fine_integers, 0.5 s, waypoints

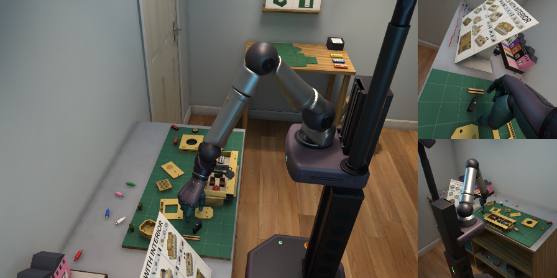R 464 291 89, -1 0 -100, 45 89 -1, 36, tips 15 11 124, 15 82 125, 7 43 74, -10 40 66, -22 39 59. Base. Camera 291 1112 1010, 12 -81 -58, -99 -15 0
46435,29129,8942,-7257,-30519,92,3593,1466,1149,12409,1465,8172,12500,656,4312,7448,-1015,3983,6616,-2174,3940,5933,0,0,0

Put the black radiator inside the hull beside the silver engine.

45535,29696,4731,-7298,-30588,-31,3640,1465,1158,12410,1476,8119,12484,657,4337,7402,-1019,4028,6585,-2154,3941,5935,-14,-5,-1
